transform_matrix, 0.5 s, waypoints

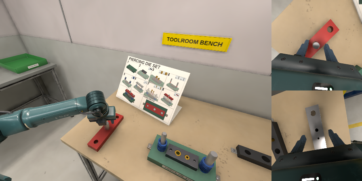R 273 -428 916, -11 -36 -93, -96 29 0, 76. L 474 250 923, 35 12 -93, 33 -95 0, 52. Base. Camera 115 19 1388, 80 18 -57, 22 -98 0
right matrix: -0.273 -0.956 -0.109 0.273 -0.886 0.294 -0.358 -0.428 0.374 -0.001 -0.927 0.916; gripper: 0.076
left matrix: 0.880 0.327 0.346 0.474 0.305 -0.945 0.116 0.250 0.365 0.003 -0.931 0.923; gripper: 0.052
base: 0.000 0.000 0.000

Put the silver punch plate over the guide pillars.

right matrix: -0.272 -0.956 -0.109 0.274 -0.887 0.293 -0.358 -0.428 0.374 0.000 -0.927 0.877
left matrix: 0.880 0.326 0.346 0.474 0.305 -0.945 0.116 0.250 0.365 0.003 -0.931 0.923
